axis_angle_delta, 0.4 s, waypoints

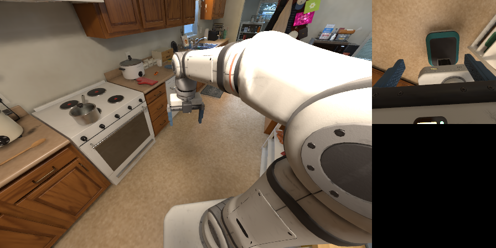R 394 96 386, 0 0 -100, 0 -100 0, 110. Base. Camera 7 140 731, 73 -9 -68, -12 -99 0

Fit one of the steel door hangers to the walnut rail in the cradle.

position: 0.0 0.0 0.0
base: 9.7 -0.5 -7.3
